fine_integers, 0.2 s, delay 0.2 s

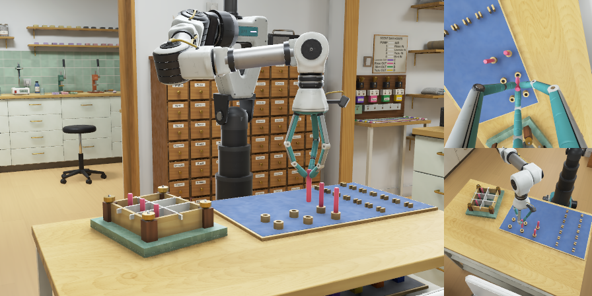R 638 -267 896, 1 0 -100, 46 -89 0, 7, tips 0 -11 198, 8 5 199, -8 5 199. Base. Camera 1464 -1134 1145, -80 58 -16, 59 81 0
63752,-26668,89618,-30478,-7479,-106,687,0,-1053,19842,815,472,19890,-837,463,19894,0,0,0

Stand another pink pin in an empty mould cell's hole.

63743,-26694,90291,-30468,-7479,-54,0,0,-171,19550,-384,-238,19393,381,-222,19385,-11,6,1
